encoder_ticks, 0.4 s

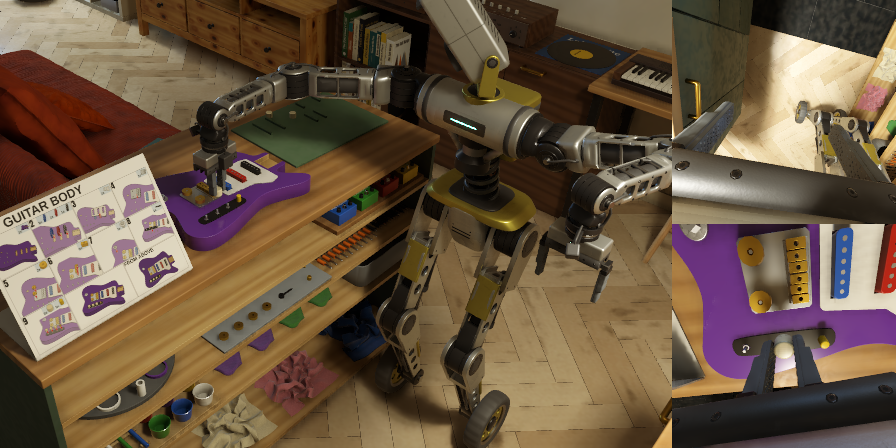R joints 85 59 -83 64 -94 92 89, 508 -460 104, -1 0 -100, -99 -10 1, 21. L joints -15 112 23 99 111 -92 17, 380 431 236, 0 0 -100, 0 -100 0, 110. Torso joints 424. Base. Camera 1570 802 1189, -63 -51 -59, -65 76 4
3015,2716,1108,2780,980,3096,3065,21,1873,3317,2305,3177,3315,997,2239,110,424,0,0,2048

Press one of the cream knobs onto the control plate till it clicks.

3014,2544,1108,2533,957,3070,3054,0,1873,3316,2305,3177,3315,997,2240,110,425,0,0,2048
